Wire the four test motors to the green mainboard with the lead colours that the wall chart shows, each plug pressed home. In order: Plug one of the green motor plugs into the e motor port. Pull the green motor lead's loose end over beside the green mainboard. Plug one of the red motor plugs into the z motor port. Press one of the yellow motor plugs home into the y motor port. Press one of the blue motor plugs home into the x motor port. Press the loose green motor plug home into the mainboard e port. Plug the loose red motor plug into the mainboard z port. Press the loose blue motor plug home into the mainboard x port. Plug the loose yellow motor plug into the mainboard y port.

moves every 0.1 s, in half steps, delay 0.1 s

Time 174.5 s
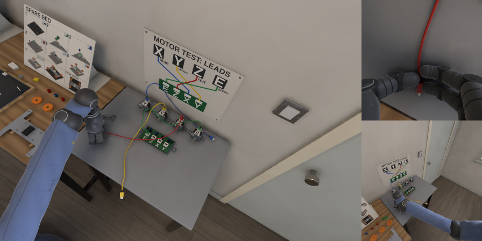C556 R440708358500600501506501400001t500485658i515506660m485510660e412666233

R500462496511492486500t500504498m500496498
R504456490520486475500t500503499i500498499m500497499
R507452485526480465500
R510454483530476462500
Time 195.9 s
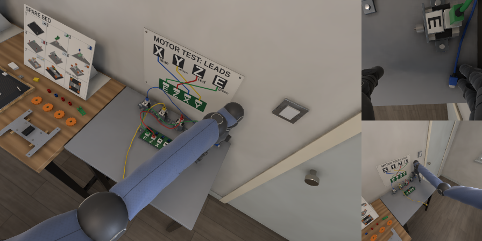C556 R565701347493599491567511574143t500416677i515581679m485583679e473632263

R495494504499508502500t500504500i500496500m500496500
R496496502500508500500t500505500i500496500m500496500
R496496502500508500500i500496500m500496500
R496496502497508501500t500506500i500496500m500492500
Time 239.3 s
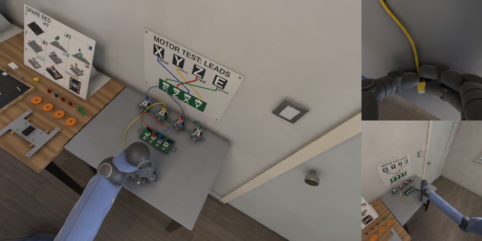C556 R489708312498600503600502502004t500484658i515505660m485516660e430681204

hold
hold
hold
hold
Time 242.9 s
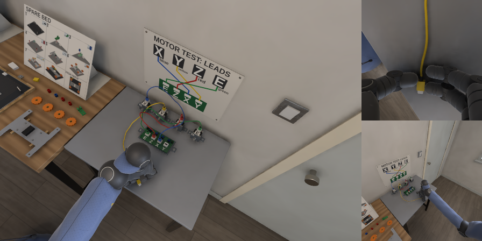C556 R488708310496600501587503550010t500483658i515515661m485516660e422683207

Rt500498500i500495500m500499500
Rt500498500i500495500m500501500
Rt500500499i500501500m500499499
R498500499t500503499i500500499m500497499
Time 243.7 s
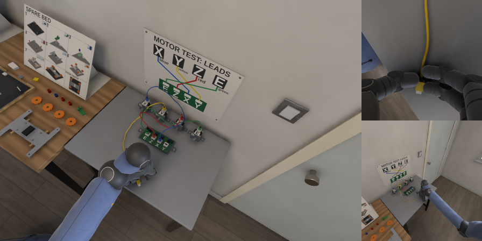C556 R488708310496600501587503550005t500484658i515509659m485514660e422683207

R498498499
Rm500497499
Rt500503499
Ri500499500
R497496501
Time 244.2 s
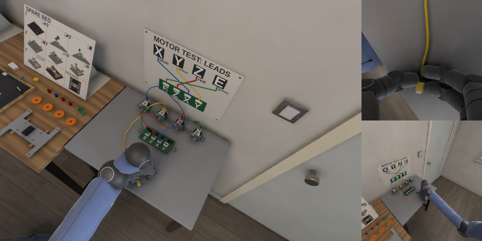C556 R488708310496600501587503550005t500484658i515509659m485514660e422683207

R497488501m500496499
R497480501i500498500e473502526
R498472499502502497500t500504498e438506540
R497464501510512487500i500498499e446508512
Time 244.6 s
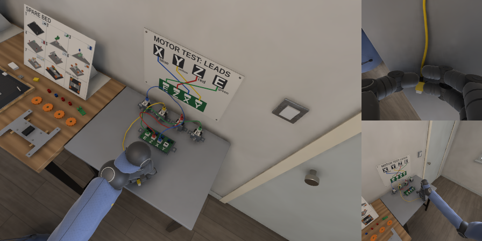C556 R488705310496600501587502549004t500484658i515509660m485513661e416684211

R501452503520524475500t500505498i500498499m500495498
R506440506531532465500
R512434514538534460500t500505497m500494497
R520438529546532460500i500497499
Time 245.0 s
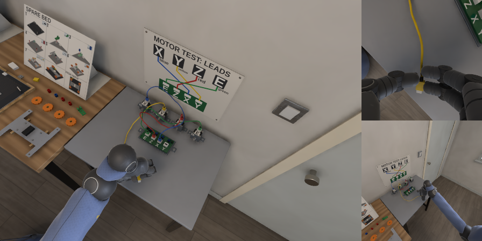C556 R489695312516597517592479532004t500485659i515508659m485514661e415685202

R531446542552528461500
R538460553558520467500e501500426
R542474558562514472500e436512463
R537488555560508483500e383522499
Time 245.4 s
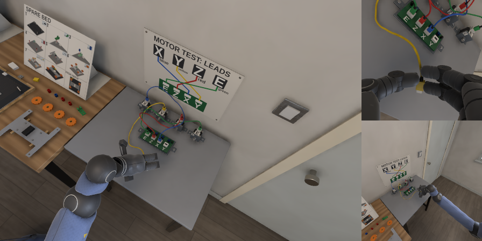C556 R498685324545575548586449498003t500485659i515507659m485514661e422685180

R533498546556504489500e375522517
R532506543554502496500e393516522
R536516548560502501500e421508522
R539522552568500508500
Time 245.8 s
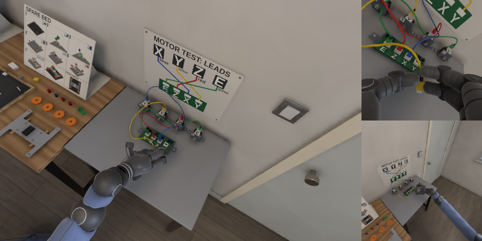C556 R506685335549550572585453475003t500485659i515507659m485514661e401688185

R537528551571498515500
R533526546567500517500
R524524541557500518500
R519522535544502515500
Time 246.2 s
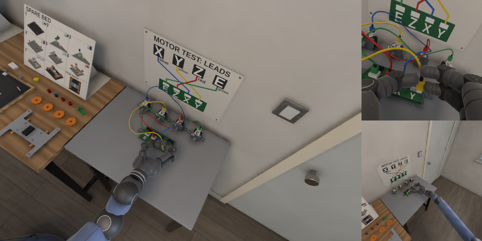C556 R513690345544519588589479460003t500485659i515507659m485514661e396688191

R516518528529502511500
R511512523516500505500
R504506512508500502500
R501500503
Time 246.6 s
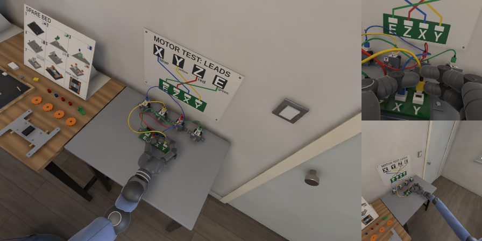C556 R515693350544509590590491457003t500485659i515507659m485514661e397687197

hold
R498496499
hold
hold
R500502500501498498500
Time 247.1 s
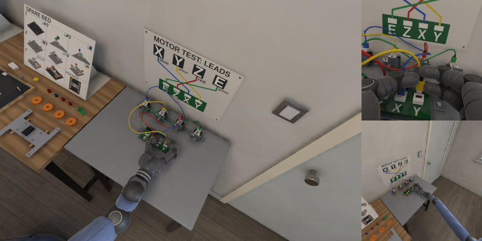C556 R515693350544508590590491457003t500485659i515507659m485514661e396687197

R500506500501494498500
R500506500504492498500
R498506499504494498500
R498504499501496498500
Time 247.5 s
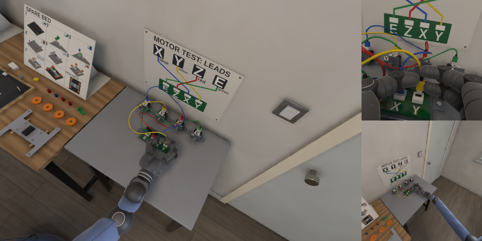C556 R516694351540506591591491460003t500485659i515507659m485514661e400687196

R497502498
R496502500
R496502500
R498502499
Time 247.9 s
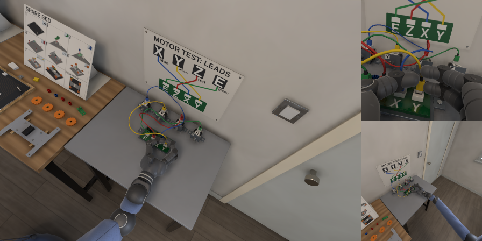C556 R515695350539506592592490461003t500485659i515507659m485514661e401687196

R498502499
R498502499
R498496499
hold
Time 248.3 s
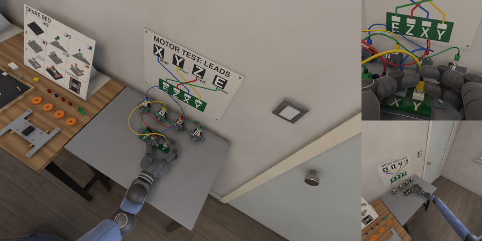C556 R515696350539506592592490461003t500485659i515507659m485514661e401687196

hold
hold
hold
hold
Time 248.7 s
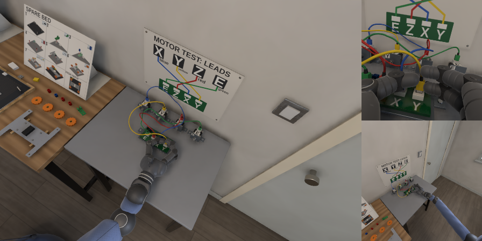C556 R515696350539506592592490461003t500485659i515507659m485514661e401687196

R497498501t500507496i500497498m500492496
Rt500513493i500493496m500487494
R498502499500496500500t500519488i500488492m500482490
R498506499500494500500
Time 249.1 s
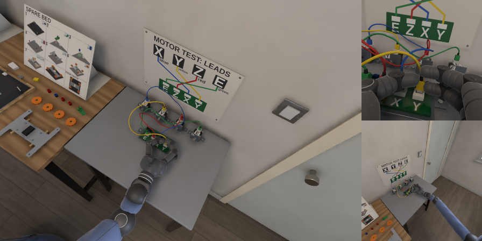C556 R515696351539506592592490462002t500485659i515505659m485514661e401687195

R501510498500492500500t500519488i500489493m500481490
R501514498500492500500t500519487
R501516498500492500500t500520487
R501520498500492500500i500490493m500480489
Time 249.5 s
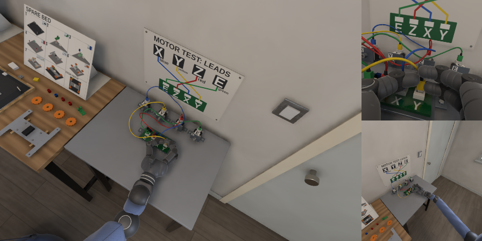C556 R515696351535506594594490466001t500485659i515503658m485514661e405687194

R501522498
R501524498
R501522498
R503526499
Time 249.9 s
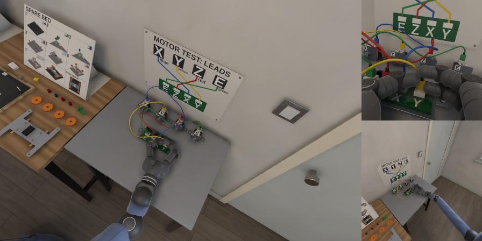C556 R515698350531505595595491470000t500486659i515503658m485513661e408687193

R503530499
R502534501
R502534501
hold
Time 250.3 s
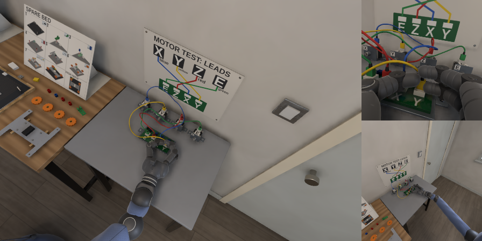C556 R515698350531505595595491470000t500486658i515503658m485513661e408687194

R502532501
hold
R502528501
R502516501
R502504501t500519488
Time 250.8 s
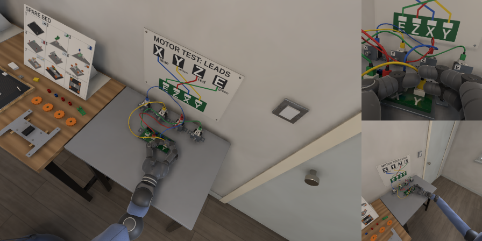C556 R515698350531505595595490470000t500486658i515503658m485513661e408687193

R502500501t500513491i500496496m500487492
Rt500502497i500507500m500497496
Rt500494501i500514502m500505499
Rt500493501i500514502m500506499
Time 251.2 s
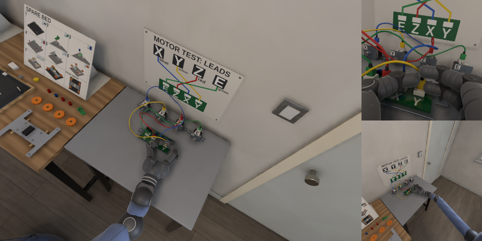C556 R515698350531506595595491470003t500485657i515507658m485514660e408687193

Ri500511502m500506500
Rt500495501i500504500m500503500
Ri500501500
Rm500499500
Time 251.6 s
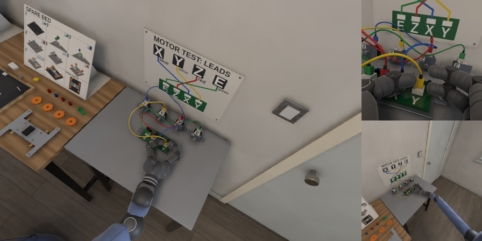C556 R516699350531506595595491470017t500480658i515519660m485520660e408687193

hold
Rt500498502
hold
hold
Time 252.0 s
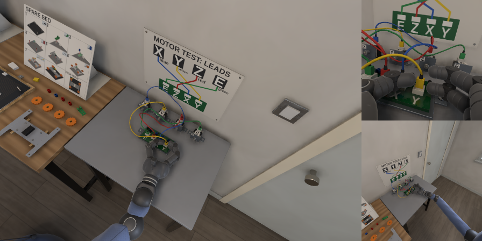C556 R516699350531506595595490470018t500479658i515519660m485519660e408687193

hold
hold
Rt500499502
R495496497
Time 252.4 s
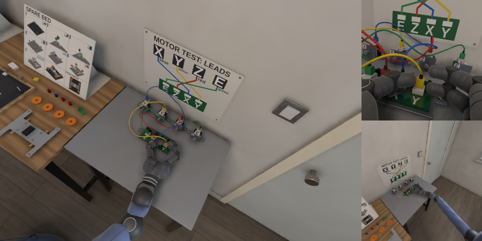C556 R516699350531506595595490470018t500479658i515519660m485519660e408687193

R491494488
R486492473t500490501i500508500m500508500
R482490461t500485500i500516502m500517502
R476488455497502501500t500484506i500523514m500524514
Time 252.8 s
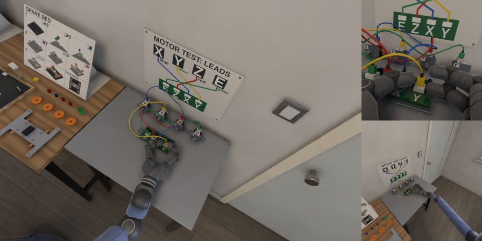C556 R514698346531506595595490469028t500473660i515523660m485523660e405687188

R473486453495504504500t500479516i500520516m500520516
R469484455494504506500t500480515i500521513m500520513
R467482459493504507500m500513506
R465480462493504507500t500494502
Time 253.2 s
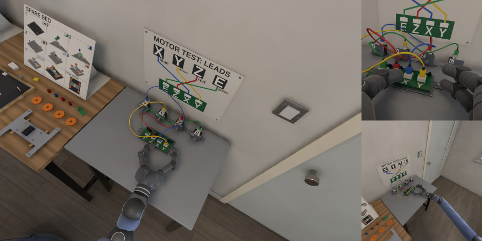C556 R509696337533511594594492467081t500448676i515551677m485551677e397688181

R461478467494504506500
R458476470492504505500t500498499
R455472477492504505500
R457474483494504506500t500499500
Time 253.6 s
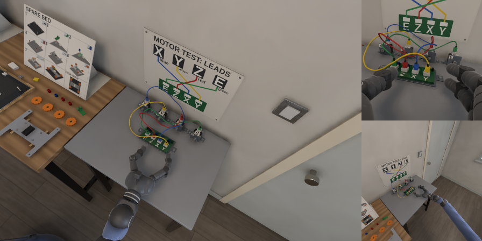C556 R501692330535518592593495465089t500444676i515555678m485555678e388688176

R461478490494502506500
R469482493495502504500
R476486497
R485490498499502502500
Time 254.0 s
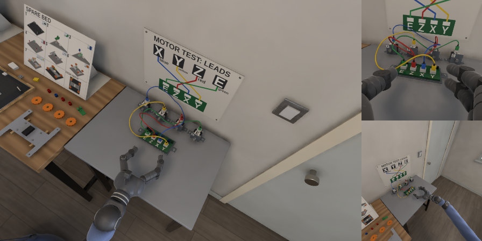C556 R494688328537523590593497463090t500443676i515555678m485555678e382687174

R492494498
hold
R497496501
hold
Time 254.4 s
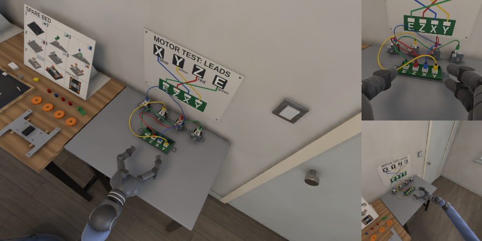C556 R492687327537524590593497463090t500443676i515555678m485555678e381687175

hold
hold
hold
hold
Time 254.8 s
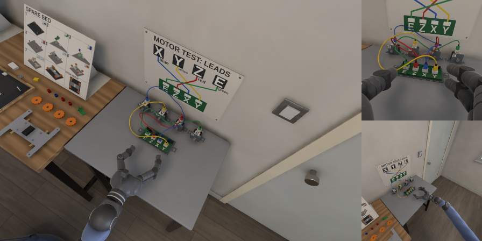C556 R492687328537523590593497463090t500443676i515555678m485555678e381687175

hold
hold
hold
hold
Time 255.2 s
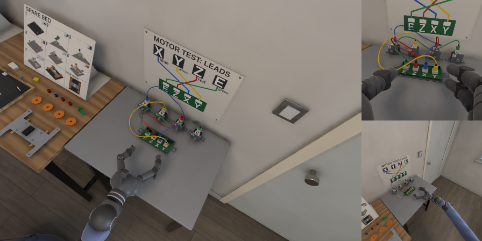C556 R492687328537523590593497463090t500443676i515555678m485555678e381687175

done
